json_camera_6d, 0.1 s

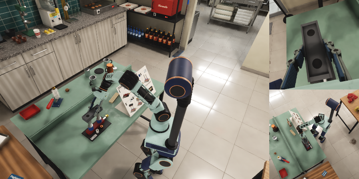R -316 169 1311, -42 91 5, -81 -40 44, 53. Base. Camera 1199, 1 -75 -66
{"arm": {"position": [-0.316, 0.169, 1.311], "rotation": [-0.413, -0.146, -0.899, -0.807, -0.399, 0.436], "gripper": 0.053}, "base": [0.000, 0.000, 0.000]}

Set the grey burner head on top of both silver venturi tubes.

{"arm": {"position": [-0.316, 0.172, 1.315], "rotation": [-0.411, -0.149, -0.899, -0.805, -0.403, 0.435], "gripper": 0.044}, "base": [0.000, 0.000, 0.000]}
